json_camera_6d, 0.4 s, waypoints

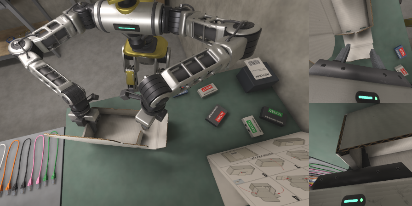R -292 124 650, 3 74 68, 99 7 -12, 9. L -15 57 508, -8 41 91, 53 -76 38, 59. Base. Camera 641, -8 -40 -91
{"right": {"position": [-0.292, 0.124, 0.650], "rotation": [0.134, -0.674, 0.726, 0.991, 0.068, -0.119], "gripper": 0.009}, "left": {"position": [-0.015, 0.057, 0.508], "rotation": [-0.845, -0.511, 0.158, 0.530, -0.757, 0.382], "gripper": 0.059}, "base": [0.000, 0.000, 0.000]}

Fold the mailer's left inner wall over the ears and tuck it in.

{"right": {"position": [-0.293, 0.128, 0.653], "rotation": [0.138, -0.657, 0.741, 0.990, 0.074, -0.119], "gripper": 0.000}, "left": {"position": [0.029, 0.067, 0.512], "rotation": [-0.557, -0.800, 0.225, 0.804, -0.450, 0.389], "gripper": 0.059}, "base": [0.000, 0.000, 0.000]}
